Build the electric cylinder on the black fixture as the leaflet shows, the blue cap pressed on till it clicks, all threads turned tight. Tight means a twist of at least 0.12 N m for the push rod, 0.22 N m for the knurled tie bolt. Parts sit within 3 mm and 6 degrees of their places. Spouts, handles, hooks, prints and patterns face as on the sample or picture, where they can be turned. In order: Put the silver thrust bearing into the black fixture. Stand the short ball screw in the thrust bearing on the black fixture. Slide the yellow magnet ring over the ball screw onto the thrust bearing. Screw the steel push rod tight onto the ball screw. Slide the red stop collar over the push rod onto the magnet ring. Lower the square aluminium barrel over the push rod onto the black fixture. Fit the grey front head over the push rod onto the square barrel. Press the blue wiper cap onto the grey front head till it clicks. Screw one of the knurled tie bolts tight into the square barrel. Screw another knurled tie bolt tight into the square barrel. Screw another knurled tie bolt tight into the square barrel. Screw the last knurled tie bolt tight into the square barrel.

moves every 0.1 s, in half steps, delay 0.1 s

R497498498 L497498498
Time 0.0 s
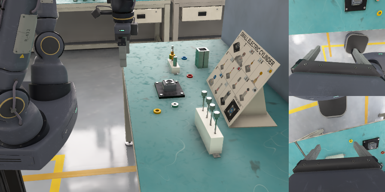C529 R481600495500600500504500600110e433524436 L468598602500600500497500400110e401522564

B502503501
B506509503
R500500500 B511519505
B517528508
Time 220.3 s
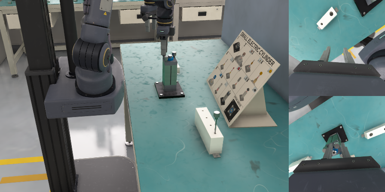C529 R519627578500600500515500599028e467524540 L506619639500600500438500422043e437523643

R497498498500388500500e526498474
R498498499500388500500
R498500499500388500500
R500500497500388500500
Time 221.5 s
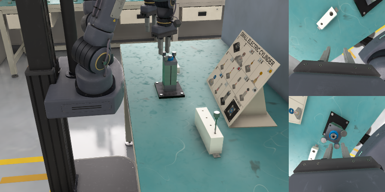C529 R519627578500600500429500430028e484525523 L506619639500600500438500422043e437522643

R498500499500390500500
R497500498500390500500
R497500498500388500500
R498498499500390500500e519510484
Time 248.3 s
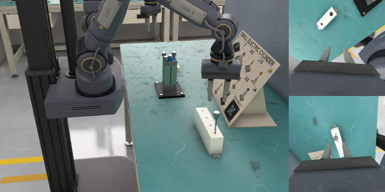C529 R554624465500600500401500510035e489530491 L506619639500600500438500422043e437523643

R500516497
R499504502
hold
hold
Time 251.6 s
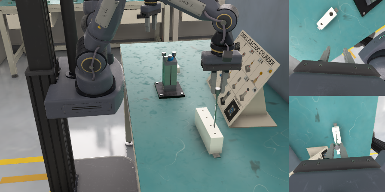C529 R554617466500600500400500498018e485528490 L506619638500600500438500422043e437523643

R475470605500454500500
R472472608500448500500
R473472606500446500500
R476472606500444500500
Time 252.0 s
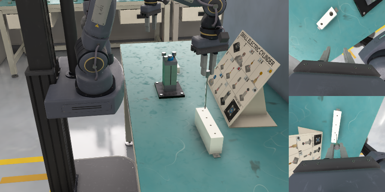C529 R549611490500600500407500463018e475524492 L506619639500600500438500422043e437523643

R475470607502442501500
R474472609502442501500e490492517
R475472607500442500500
R475472607500442500500
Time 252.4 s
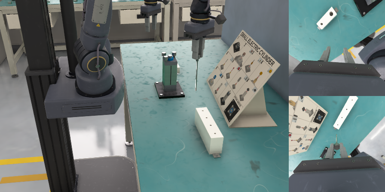C529 R544605513500600500431500428018e471522494 L506618639500600500438500422043e437522643

R475472605502444501500
R473470606502444501500
R473470606500446500500
R475472605501450498500
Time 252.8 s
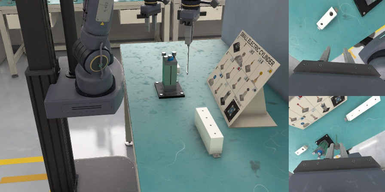C529 R539599533500600500463500407018e472522498 L506619639500600500438500422043e437522643

R476472606501452498500
R475474600502456501500
R479486585502466501500
R485500563500480500500
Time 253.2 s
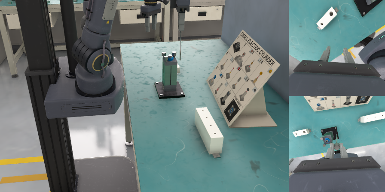C529 R533593559500600500504500400018e477522506 L506619639500600500438500422043e437522643

R492514536500490500500
R495522511
R497516498
R498504496501500498500
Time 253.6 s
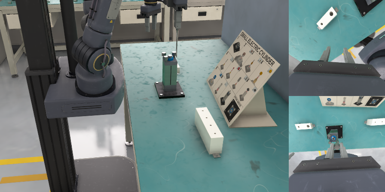C529 R532595568500600500514500401018e480523511 L506619639500600500438500422043e437522643

hold
hold
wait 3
R498498496
hold
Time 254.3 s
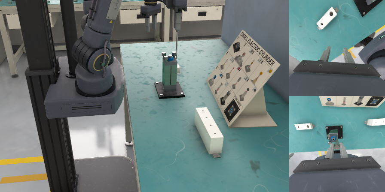C529 R532596568500600500514500401018e480523510 L506619639500600500438500422043e437522643

hold
R498500499
hold
R498500499
R498502499499500502500
R498506499
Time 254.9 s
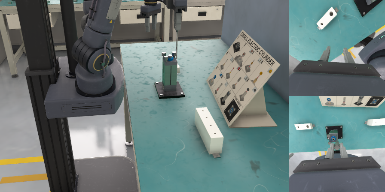C529 R532596568500600500514500401018e480523510 L506619639500600500438500422043e437522643

R500508497499500502500
R500508497
R498508499
R498508499
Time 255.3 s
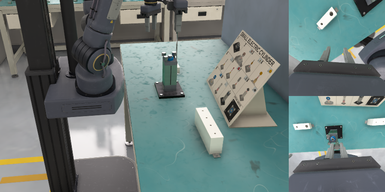C529 R532598567499600499514499401018e481523511 L506619639500600500438500422043e437522643

R498510499
R498510499e499500509
R498510499
R497508498
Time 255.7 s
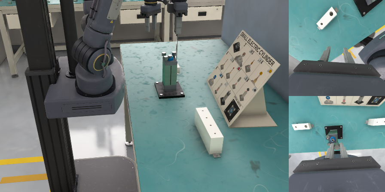C529 R532601568499600499514499401018e481523512 L506619639500600500438500422043e437522643

R497510498
R498508499500500500500
R498508499
R498506499
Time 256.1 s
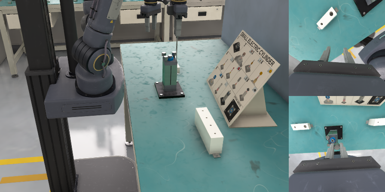C529 R532603568499600499514499401018e481523512 L506619639500600500438500422043e437523643

hold
hold
hold
R498510499
R498526499
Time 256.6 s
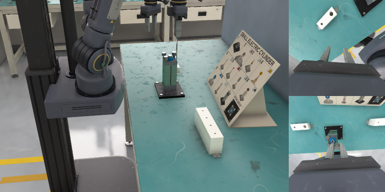C529 R532603567499600499514499401018e481523513 L506619639500600500438500422043e437523643

R498538499
R498546499
R497548498
R497550498
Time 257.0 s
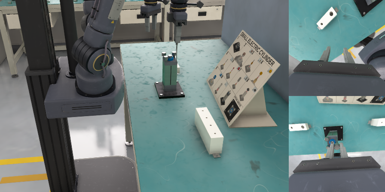C529 R532611568499600499514499401018e483524514 L506619639500600500438500422043e437523643

R498550499
R498546499
R498544499
R498536499
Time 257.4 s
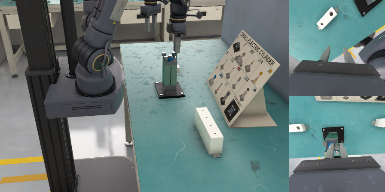C529 R532622568499600499514499401018e487526516 L506619639500600500438500422043e437523643

R498524499
R498514499500508500500
R497506498500546500500
R498504499500586500500e485494524
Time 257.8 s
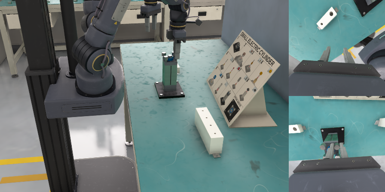C529 R532628568499600499512499401018e489527518 L506619639500600500438500422043e437522643

R498504499500606500500
R498504499500612500500
R498504499500612500500
R497504498500612500500
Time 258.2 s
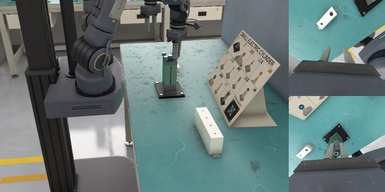C529 R532628568498600500444499417018e486526523 L506619639500600500438500422043e437522643

R497504498500612500500e478496531
R497504498500612500500
R497504498500610500500
R497504498500614500500
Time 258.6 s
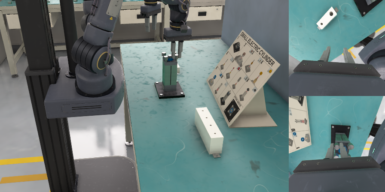C529 R532628568499600501401499484018e481525528 L506619639500600500438500422043e437523643

R497504498500614500500e477500540
R497504498500612500500
R497504498500610500500
R497504498502612501500
